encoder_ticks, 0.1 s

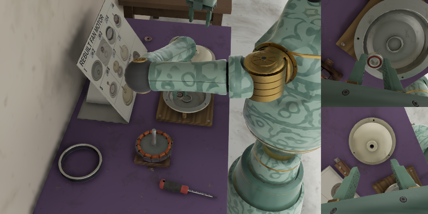R joints 70 34 -63 94 115 -129 -2, 501 -186 204, 1 0 -100, -98 -18 -1, 60. L joints 85 30 -109 111 98 -85 80, 381 109 97, -1 1 -100, -50 -87 0, 30. Torso joints 380. Base. Camera -168 938 1090, 42 -54 -73, -79 -61 0
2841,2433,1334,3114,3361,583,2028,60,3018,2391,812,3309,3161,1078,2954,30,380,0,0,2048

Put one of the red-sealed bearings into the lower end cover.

2841,2433,1334,3114,3361,583,2029,60,2987,2305,812,3248,3143,1088,2984,20,380,0,0,2048
